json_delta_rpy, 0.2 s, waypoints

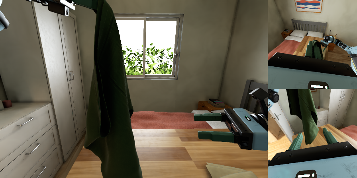R 511 -196 357, 34 92 -19, 94 -32 11, 70. L 556 87 678, 21 -95 -23, -97 -17 -20, 3. Base. Head 0 15. Camera 211 0 550, 97 0 -26, 0 -100 0

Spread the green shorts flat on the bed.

{"right": {"position": {"x": 1.0, "y": 6.0, "z": -0.1}, "rotation": {"roll": -0.4, "pitch": -0.6, "yaw": 0.3}}, "left": {"position": {"x": 5.7, "y": 0.9, "z": 0.0}, "rotation": {"roll": 0.0, "pitch": 0.0, "yaw": 1.5}, "grip": 0.00}}
